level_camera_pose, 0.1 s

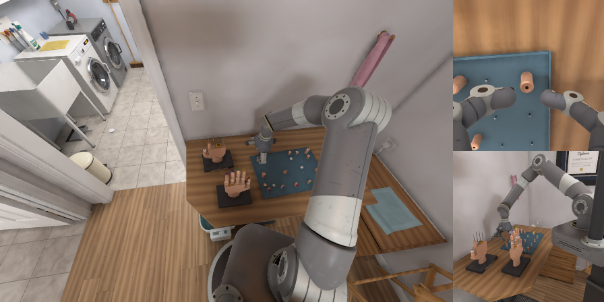R 196 817 560, -1 100 3, -7 -3 100, 28, tips 0 -27 158, 30 125 157, 0 24 160, -30 122 160. Base. Head 20 54. Camera 879, 0 81 59, 100 0 0
R549704390499600503493497600028t500500500i500500500m500500500r500500500 B500500500 E500500

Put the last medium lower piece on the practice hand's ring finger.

R549706390500600503493497600028r500504496
